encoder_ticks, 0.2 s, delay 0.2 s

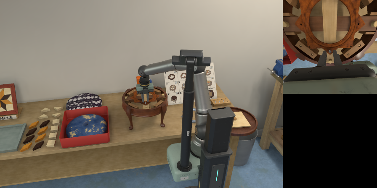R joints 1 17 49 102 -14 67 53, 395 294 223, 0 0 -100, -1 -100 0, 21. Torso joints 408. Base. Camera -1094 515 1224, 84 -11 -53, -16 -99 -5
2054,2245,2600,3209,1889,2812,2648,21,408,0,0,2048

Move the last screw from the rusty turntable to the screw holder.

2050,2252,2596,3220,1883,2796,2653,21,408,0,0,2048
